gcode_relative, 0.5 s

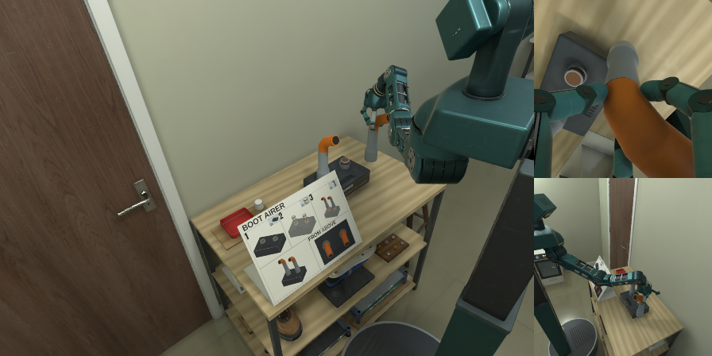R 471 -488 275, 1 -1 -100, -99 16 -1, 35, tips 0 -25 150, 24 14 150, -22 13 150. Base. Camera -89 677 1009, 58 -54 -61, -74 -67 -11

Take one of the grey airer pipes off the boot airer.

G91 G1 X-10.9 Y-10.5 Z-81.6 A0.0 B-0.1 C0.3 S20.5
